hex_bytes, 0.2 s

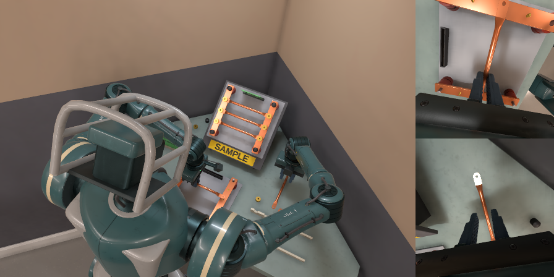R 326 1129 711, -1 100 1, 88 1 -47, 26. L -27 1097 668, 0 100 0, -47 1 -88, 9. Base. Camera 1178, 1 78 62, 100 -2 0

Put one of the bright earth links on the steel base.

800800800800800800C438018008697ED815804FFF800800800
